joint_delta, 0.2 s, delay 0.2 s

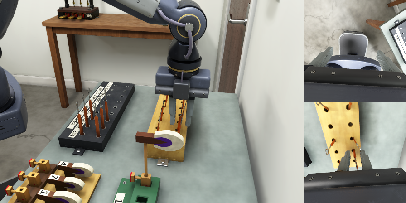R joints 45 29 0 73 -15 64 99, 395 -594 76, 0 0 -100, 65 -76 0, 24. L joints -42 24 2 83 -15 88 46, 377 -5 286, 0 0 -100, 0 -100 0, 110. Torso joints 468. Camera 23 -953 417, 54 68 -50, 78 -63 0

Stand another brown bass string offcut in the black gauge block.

R500504498505500491501500
